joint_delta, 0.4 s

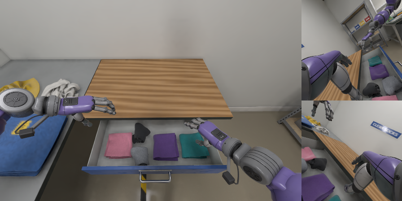R joints -12 51 -6 131 30 -24 9, 355 -185 882, 35 21 -91, 79 46 41, 59, tips 15 16 124, 21 103 125, 4 76 125, -13 78 122. L joints 34 76 -33 117 123 -40 -66, 383 191 971, 12 -36 -93, -31 87 -38, 92, tips 15 7 124, 21 -101 125, 4 -100 125, -13 -101 121. Torso joints 480. Base. Head 0 50. Camera 138 0 1366, 64 0 -77, 0 -100 0

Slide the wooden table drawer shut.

R394404528519412528481493t500505500i500500500m500493500r500492500 L500500500500500500500499t500500500i500500500m500500500r500500500 B500500500 E500499
